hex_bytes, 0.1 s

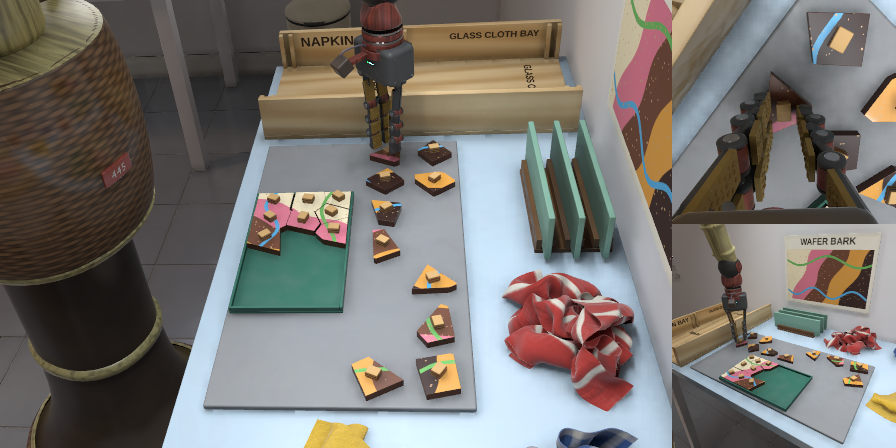R 26 716 1083, 0 100 0, 61 0 -80, 22. Camera 768, -6 64 77, 100 9 0

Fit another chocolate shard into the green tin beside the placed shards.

7FF7FA81E800800800D5E
